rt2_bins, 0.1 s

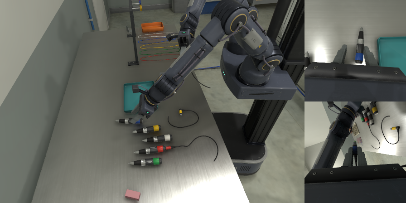R 421 259 1086, 13 92 -36, -22 -33 -92, 11. L 624 438 914, 63 6 -78, 9 -100 0, 44. Camera 451 1033 1592, 10 -71 -70, -99 -10 -5

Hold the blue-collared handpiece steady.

0 128 128 128 128 128 128 255 134 124 128 128 127 127 153
